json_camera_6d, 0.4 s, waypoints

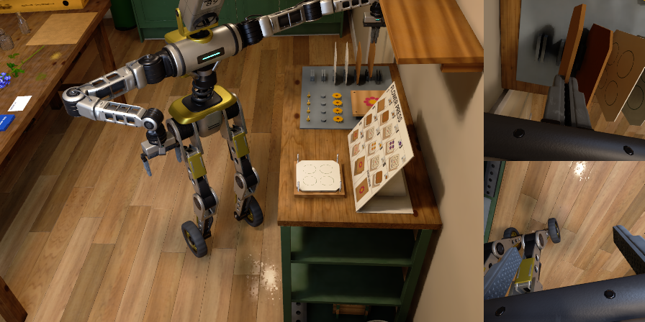R -281 16 1711, 8 74 67, -84 41 -36, 110. L 585 -537 2093, 5 74 67, -99 -4 12, 3. Base. Camera 1253, -8 -74 -67
{"right": {"position": [-0.281, 0.016, 1.711], "rotation": [0.541, 0.529, -0.653, -0.837, 0.411, -0.361], "gripper": 0.110}, "left": {"position": [0.585, -0.537, 2.093], "rotation": [-0.118, 0.668, -0.735, -0.992, -0.042, 0.121], "gripper": 0.003}, "base": [0.000, 0.000, 0.000]}

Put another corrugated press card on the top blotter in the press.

{"right": {"position": [-0.281, 0.016, 1.711], "rotation": [0.542, 0.530, -0.653, -0.837, 0.411, -0.361], "gripper": 0.110}, "left": {"position": [0.548, -0.444, 1.963], "rotation": [-0.118, 0.670, -0.733, -0.992, -0.044, 0.119], "gripper": 0.000}, "base": [0.000, 0.000, 0.000]}
